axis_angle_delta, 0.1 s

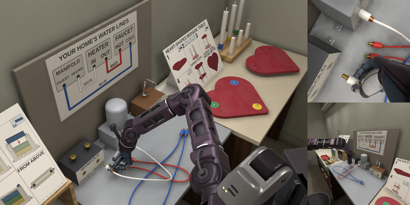R 343 -487 50, 73 40 -56, -45 -34 -83, 11, tips 11 27 104, 19 51 106, 5 50 105, -9 36 47, -18 35 43. Base. Camera 300 303 1056, -12 -75 -65, -99 15 0

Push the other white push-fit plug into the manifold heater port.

position: 0.1 -0.1 -0.2; rotation: -0.93 0.30 -0.20 0.2; gripper: 0.0; thumb: 0.4 2.3 -0.9; index: -0.2 -1.4 -0.5; middle: -0.1 -1.0 -0.5; ring: 0.0 -0.1 0.1; little: 0.1 -0.1 0.1
base: 0.0 0.0 0.0
